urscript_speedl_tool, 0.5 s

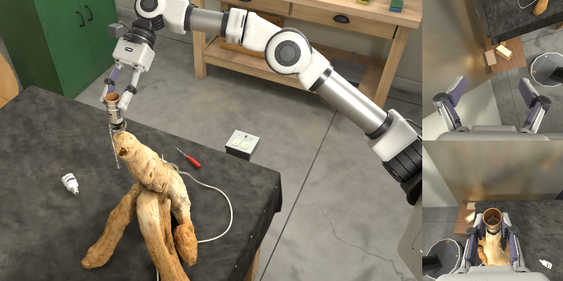R -215 588 718, -36 55 -75, -90 0 43, 32. L 116 586 47, -43 90 6, 66 27 70, 96. Camera 1282, -1 70 71, 100 1 0

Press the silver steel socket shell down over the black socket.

speedl(in_tool([-0.002, 0.001, 0.002, 0.00, -0.05, 0.00]), a=5) # right
rq_move(255) # right
speedl(in_tool([0.002, 0.000, 0.000, 0.00, 0.00, 0.00]), a=5) # left
rq_move(0) # left
